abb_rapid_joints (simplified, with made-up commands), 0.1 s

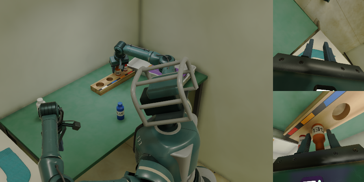R joints 121 74 -122 64 85 -76 40, 476 -664 64, 22 -27 -94, 78 62 1, 47. L joints 125 39 -97 99 -61 100 -110, 417 162 200, 0 -1 -100, -15 99 -1, 30. Torso joints 246. Base. Camera -104 835 1073, 24 -77 -59, -96 -29 -1
T_ROB_R: MoveAbsJ [121.2,74.4,-121.6,64.0,84.9,-76.1,40.4], v10, fine, tool0;
T_ROB_R: g_MoveTo 47.4;
T_ROB_L: MoveAbsJ [124.9,39.5,-97.1,99.2,-61.0,100.1,-110.5], v10, fine, tool0;
T_ROB_L: g_MoveTo 29.7;
Set_torso [245.8];
Set_base [0.0,0.0,0.0];

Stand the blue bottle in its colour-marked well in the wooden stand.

T_ROB_R: MoveAbsJ [121.5,74.4,-121.4,63.9,84.9,-76.6,40.2], v20, fine, tool0;
Set_base [-0.1,0.0,0.0];
